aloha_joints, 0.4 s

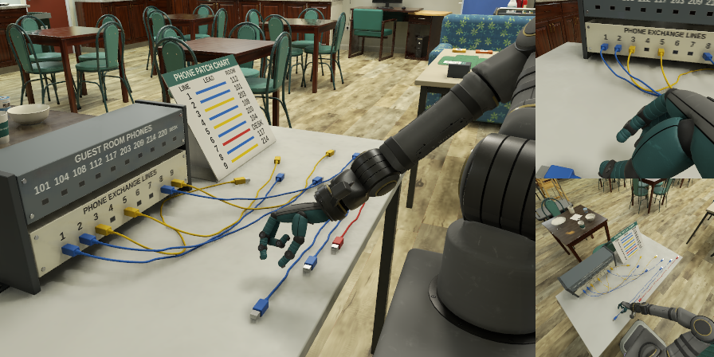R joints 106 57 61 138 47 9 -83, 382 -63 882, 14 66 -74, 98 -20 1, 13, tips 12 21 105, 13 58 105, 6 36 62. Torso joints 572. Base. Camera 113 560 1312, 38 -84 -39, -91 -41 0
[1.855, 1.000, 1.059, 2.415, 0.826, 0.159, -1.441, 0.16, 0.012, 0.021, 0.105, 0.013, 0.058, 0.105, 0.006, 0.036, 0.062, 0.572, 0.000, 0.000, 0.000]

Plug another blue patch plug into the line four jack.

[1.822, 1.010, 1.006, 2.410, 0.787, 0.188, -1.463, 0.16, 0.012, 0.021, 0.105, 0.013, 0.058, 0.105, 0.005, 0.036, 0.062, 0.572, 0.000, 0.000, 0.000]
